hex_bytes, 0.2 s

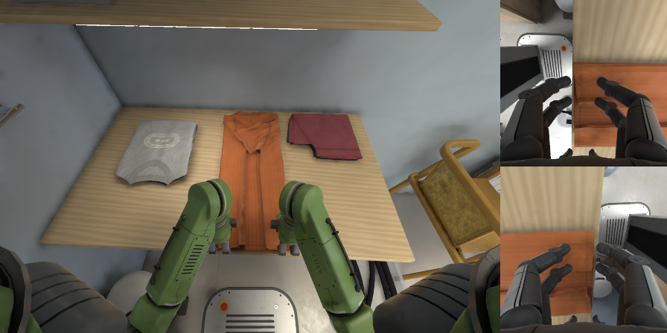R 107 649 195, 0 100 0, -1 0 -100, 38, tips 18 -27 147, 18 27 146, -18 27 147, -18 -27 146. L -85 649 198, 0 100 -1, 0 1 100, 38, tips 18 27 146, 18 -27 147, -18 -27 147, -18 27 147. Base. Head 0 54. Camera 715, 0 81 58, 100 0 0

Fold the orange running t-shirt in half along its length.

7F9825864800800800B2380080080080080080080080080080080080080B7DB86B800800800B3B800800800800800800800800800800800800800800800800800
